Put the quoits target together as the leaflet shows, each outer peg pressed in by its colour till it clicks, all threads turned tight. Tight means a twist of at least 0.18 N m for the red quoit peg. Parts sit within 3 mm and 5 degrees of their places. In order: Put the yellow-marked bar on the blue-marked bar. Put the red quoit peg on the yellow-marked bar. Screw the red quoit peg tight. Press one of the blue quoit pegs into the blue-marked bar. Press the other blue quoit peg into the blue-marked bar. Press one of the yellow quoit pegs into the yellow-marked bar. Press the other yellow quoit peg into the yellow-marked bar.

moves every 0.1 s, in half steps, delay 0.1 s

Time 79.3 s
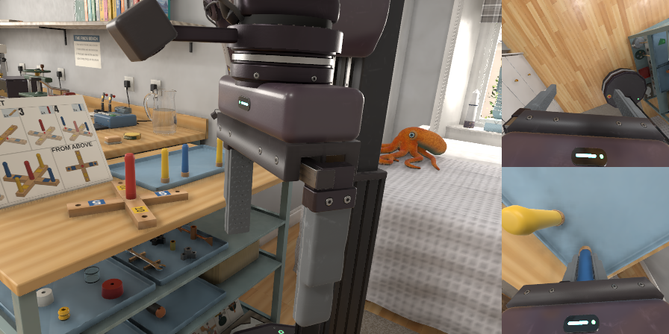C517 R490597614500600500462500593022e475461581 L509538311500600499460501592110e569434339

R502498500
R502484500
R502470500
R502466500
R500468498e502468502 Le502500500
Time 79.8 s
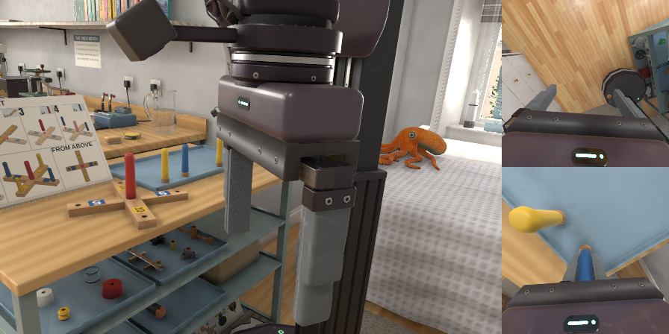C517 R490593615500600500462500593022e477455582 L509538311500600499460501592110e569434339

R500480500
hold
hold
hold
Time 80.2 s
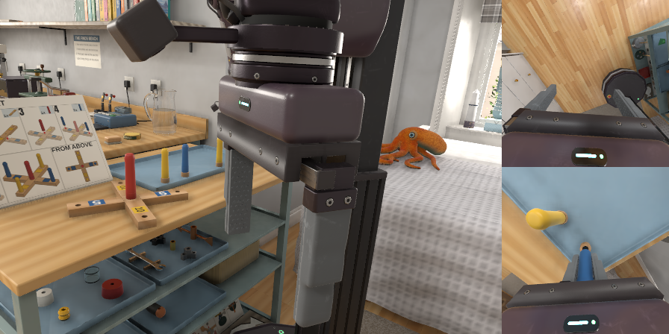C517 R490589614500600500462500593022e477452582 L509538311500600499460501592110e569434339

R503478494500492500500
R504456486500482500500
R503442462500474500500
R502440436500468500500
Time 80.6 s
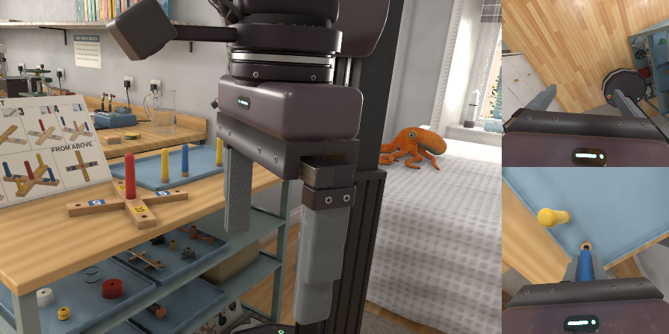C517 R490583612500600501454499589022e478443582 L509538312500600499460501592110e569434339

R496448417500464500500
R493462407498462500500
R490476400498462500500
R486484400500464500500
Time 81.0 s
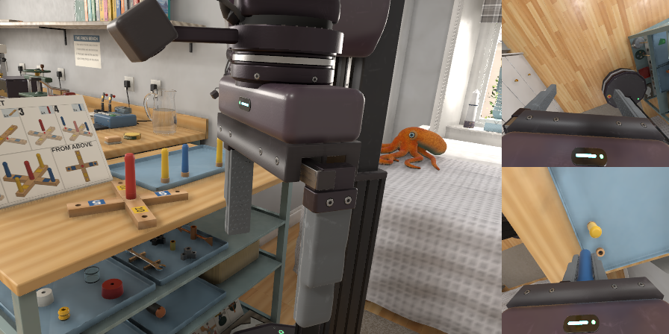C517 R489573593500600500431500573022e479429579 L509538311500600499460501592110e569434339

R482490401500464500500
R480494401498462500500
R476496400498462500500
R472500400500464500500
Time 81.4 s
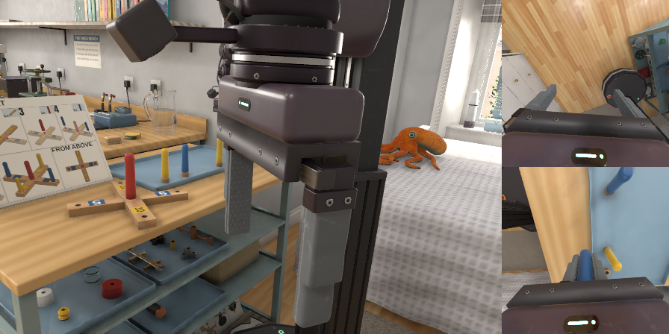C517 R485571571500600500413500550022e478426577 L509538311500600499460501592110e569434339

R470504402500464500500
R465506403500462500500
R461508405500462500500
R459510406500462500500
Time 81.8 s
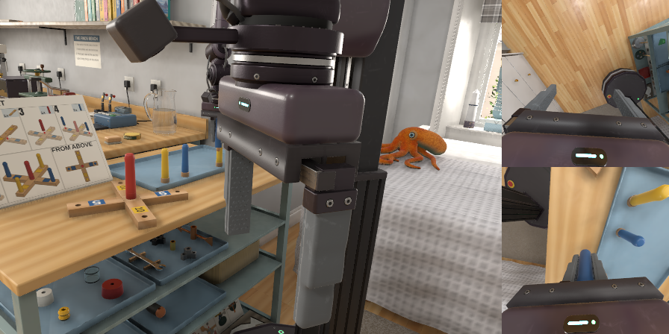C517 R477572549500600501403500524022e476433579 L509538311500600499460501592110e569434339

R457512408498462500500
R454514410498464500500
R452520414500464500500
R450524415500462500500
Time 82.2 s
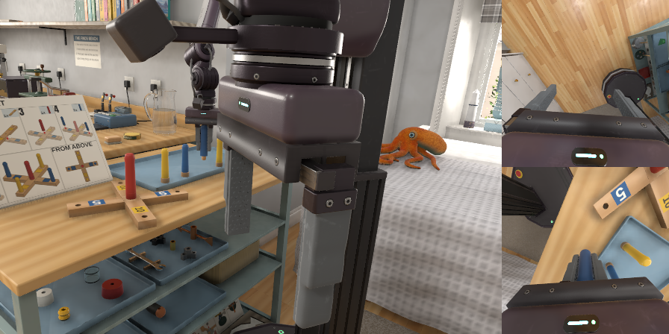C517 R467575529500600500400500495022e473452581 L509538311500600499460501592110e569434339

R447530421500462500500
R450534431502466502500
R464536451500474502500
R479536473500480500500e483548476
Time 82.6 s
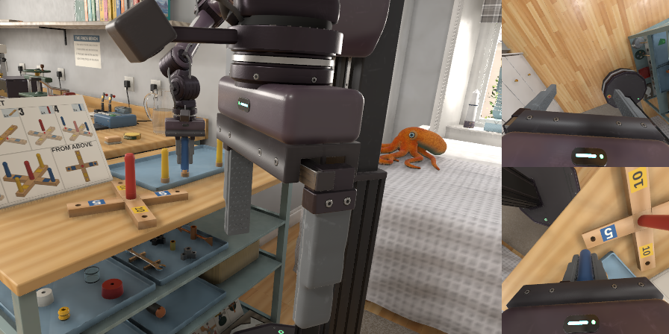C517 R456582512500600500405500469022e468474575 L509538311500600499460501592110e569434339

R493530491500488500500e488526482
R498522498
R502514502
R502508502
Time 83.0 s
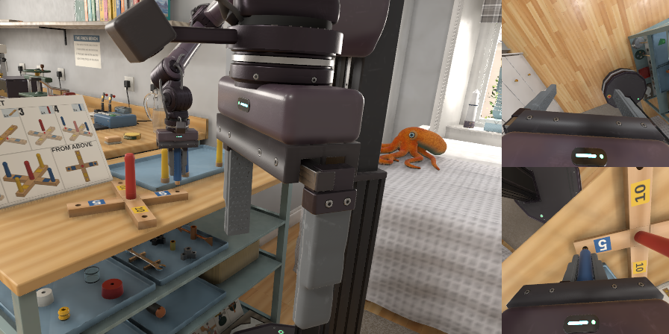C517 R454588510500600500408500462022e466478573 L509538311500600499460501592110e569434339

hold
hold
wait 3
R500500504
hold
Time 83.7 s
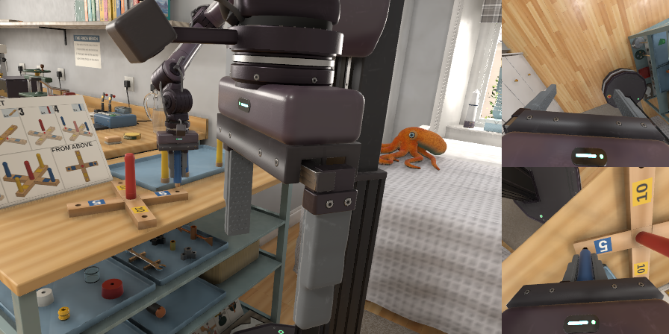C517 R454589510500600500407500462022e466478573 L509538311500600499460501592110e569434339

hold
hold
R502506504
R502514504
R500514504
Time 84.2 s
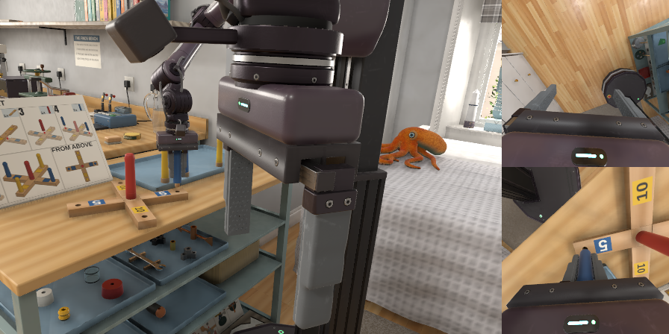C517 R453590510500600500408500462022e466478572 L509538311500600499460501592110e569434339

R500510504
R502506502
hold
R502500500
